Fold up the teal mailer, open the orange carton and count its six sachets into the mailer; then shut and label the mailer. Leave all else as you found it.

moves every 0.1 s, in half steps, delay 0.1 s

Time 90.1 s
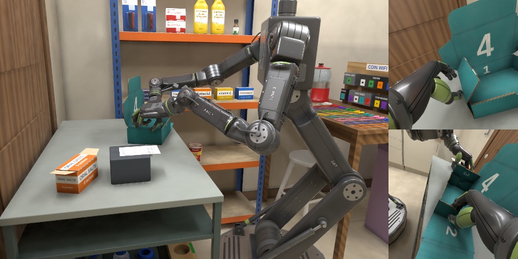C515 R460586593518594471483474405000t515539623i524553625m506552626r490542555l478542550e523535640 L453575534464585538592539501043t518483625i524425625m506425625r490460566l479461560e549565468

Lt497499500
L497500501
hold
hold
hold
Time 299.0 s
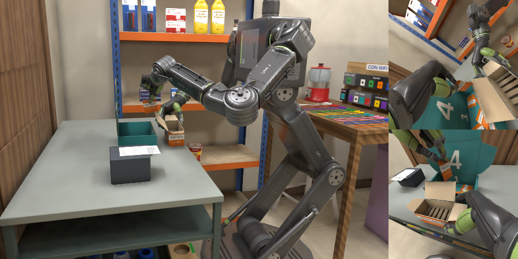C515 R476579560516575435403500476054t516512625i523582626m506581625r490543556l478541551e540559655 L454553543463585537514544411000t515460624i516445625m506455563r490457556l478458551e531541460

Rt499515498 L443574492503504514500
L451574495502504511500
L465570499502504508500
L482566503502502504500
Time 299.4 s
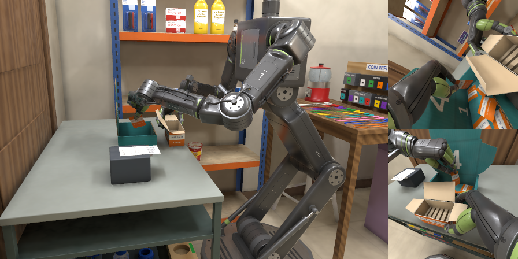C515 R476578560516575435403500476054t514512624i523581626m506581625r490543556l478541551e540559655 L443567542459582541508547412000t515460624i516445625m506455563r490457556l478458551e529545468

L492562505500500500500
L498556506499500497500
L502530504
L503512499
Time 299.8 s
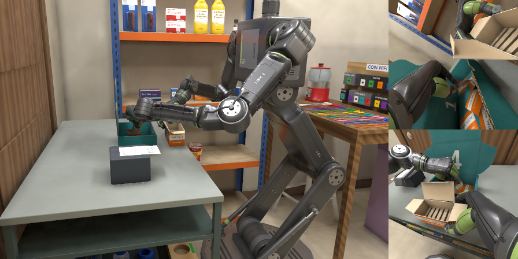C515 R476578560516575435403500476054t514512624i523581626m506581625r490543556l478541551e540559655 L441580543459581542507548413000t515460624i516445625m506455563r490457556l478458551e529550475

hold
hold
L502500501
hold
